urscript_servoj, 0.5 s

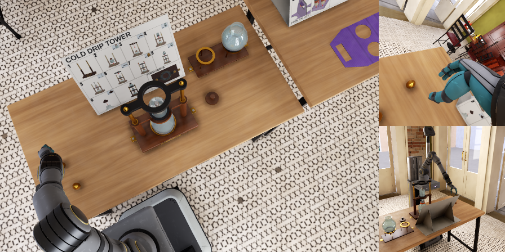R joints -11 26 6 120 44 -3 -45, 490 136 147, -1 -1 -100, 96 27 -1, 44, tips 13 11 105, 18 67 105, 4 68 105. Torso joints 572. Base. Camera 134 -228 1210, 21 -12 -97, -48 -88 0
servoj([-0.1833, 0.4519, 0.1024, 2.0960, 0.7614, -0.0563, -0.7903])
rq_move(116)
set_thumb([0.013, 0.011, 0.105])
set_index([0.018, 0.067, 0.105])
set_middle([0.004, 0.068, 0.105])
set_torso([0.572])
set_base([0.000, 0.000, 0.0000])

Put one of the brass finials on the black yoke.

servoj([-0.0324, 0.7624, 0.3468, 1.9896, 0.6403, -0.2888, -0.7894])
set_thumb([0.012, 0.011, 0.105])
set_index([0.018, 0.068, 0.105])
